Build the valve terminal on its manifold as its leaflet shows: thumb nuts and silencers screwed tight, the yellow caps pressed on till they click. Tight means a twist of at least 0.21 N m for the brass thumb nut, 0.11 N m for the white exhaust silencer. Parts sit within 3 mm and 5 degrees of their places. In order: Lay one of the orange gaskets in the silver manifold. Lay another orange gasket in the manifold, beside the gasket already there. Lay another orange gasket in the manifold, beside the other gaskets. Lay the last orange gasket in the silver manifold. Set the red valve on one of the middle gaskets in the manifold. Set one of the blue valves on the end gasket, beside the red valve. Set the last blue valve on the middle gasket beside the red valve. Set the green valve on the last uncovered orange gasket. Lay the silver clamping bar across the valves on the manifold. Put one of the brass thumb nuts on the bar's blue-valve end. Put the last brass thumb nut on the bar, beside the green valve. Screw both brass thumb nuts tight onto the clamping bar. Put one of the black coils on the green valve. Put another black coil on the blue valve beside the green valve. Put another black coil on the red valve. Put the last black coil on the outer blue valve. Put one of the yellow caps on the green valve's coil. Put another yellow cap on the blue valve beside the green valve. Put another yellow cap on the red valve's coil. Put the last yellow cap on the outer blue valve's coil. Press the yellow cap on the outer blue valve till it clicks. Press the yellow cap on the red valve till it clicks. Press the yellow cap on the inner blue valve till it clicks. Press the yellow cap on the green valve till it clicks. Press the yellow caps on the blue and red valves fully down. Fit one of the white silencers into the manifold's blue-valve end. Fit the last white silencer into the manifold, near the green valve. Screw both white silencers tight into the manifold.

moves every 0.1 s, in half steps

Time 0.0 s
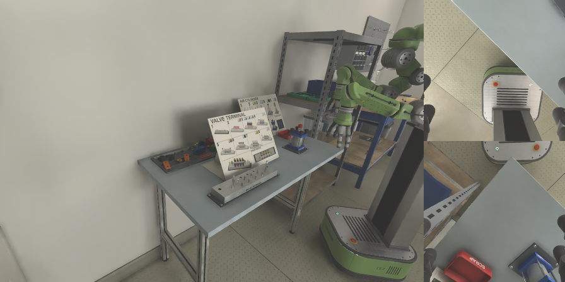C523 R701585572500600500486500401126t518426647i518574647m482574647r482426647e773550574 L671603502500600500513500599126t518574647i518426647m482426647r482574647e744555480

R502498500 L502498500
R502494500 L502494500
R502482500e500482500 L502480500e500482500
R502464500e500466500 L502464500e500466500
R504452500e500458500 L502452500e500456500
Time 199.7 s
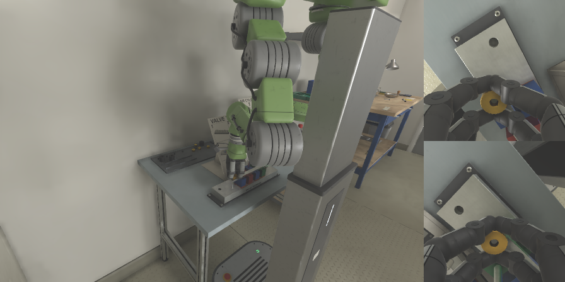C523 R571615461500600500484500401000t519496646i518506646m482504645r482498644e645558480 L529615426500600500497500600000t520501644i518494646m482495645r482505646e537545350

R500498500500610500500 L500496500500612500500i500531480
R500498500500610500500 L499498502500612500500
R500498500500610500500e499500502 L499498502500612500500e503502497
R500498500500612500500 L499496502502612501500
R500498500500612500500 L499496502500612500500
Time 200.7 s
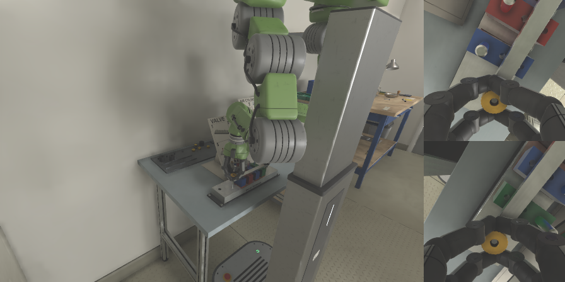C523 R571615461500600500403500525000t519496646i518506646m482504645r482498644e645559480 L529615426500600500589500455000t520499643i518493647m482495645r482505646e538543350

L499498502500510500500t499487492i500528482m500526484r500472483
Lt499486491i500530480m500528482r500471481e496514499
Lt498485490i500532478m500529481r500469480
hold
Lt498485491
Rt499518490i500472483m500476485r500522486 Lt499487493i500530481m500526484r500473483
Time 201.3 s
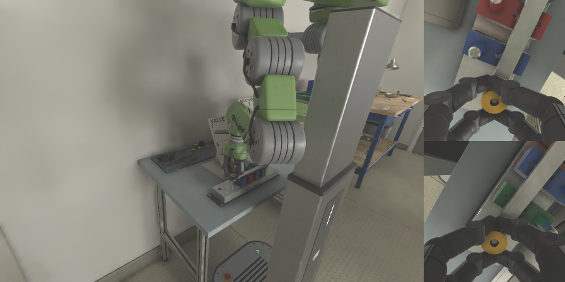C523 R571615461500600500403500524000t519496646i518506646m482504645r482498644e645559480 L529615426500600500587500451000t520500643i518492648m482495645r482505646e538544350

Rt499506495i500486492m500489493r500509494 L499496502500498500500t499499498i500516490m500512493r500487492
R498498499500498500500t499492500i500504499m500506500r500492501 Lt499512503i500499498m500495500r500505499
Rt499488501i500510501m500513502r500486503 L502498501500496500500t499517504i500490500m500488501r500511501
R501496498500492500500t499489501i500512501m500514502r500485503 L503496500500490500500t499516504i500487502r500510501
R501498498500482500500t499491501i500511501m500513502r500485503 L500496500500482500500t499512502i500488501m500490501r500510501
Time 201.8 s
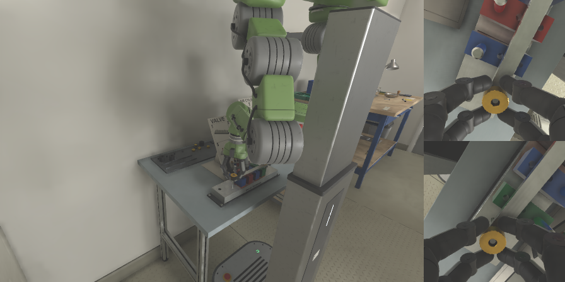C523 R571615461500600500402500521012t519486646i518513646m482513646r482488646e645559480 L529615426500600500589500455012t519514647i518487646m482487646r482513646e537544350

R501500498501456498500t500496501i500504501m500505501r500489502 L501500498500456500500t499503500i500495500
R502500501501422498500t500500501m500501500r500498500 L501500498500420500500i500499500m500499500r500502500
R500500503500400500500t500501500i500498500r500502500 L500500500500400500500t500498499i500501500r500499500
R499500502500394500500 L499500502500392500500t500498500
R500500500500392500500m500499500 L499500502500390500500i500501500
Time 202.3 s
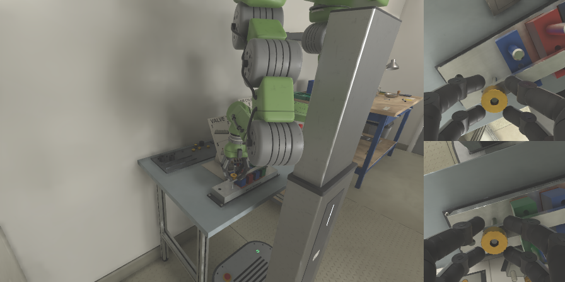C523 R571615461500600500413500450018t518483647i518517647m482517646r482482647e645559481 L529615426500600500596500527019t518517646i518483647m482483646r482517647e537545350

R500500500500394500500 L500500500500390500500
R500500500500394500500 L500500500500390500500
R502500501500392500500 L500500500500392500500
R499500502500392500500 L500500500500392500500
R499500502500394500500 L500500500500392500500
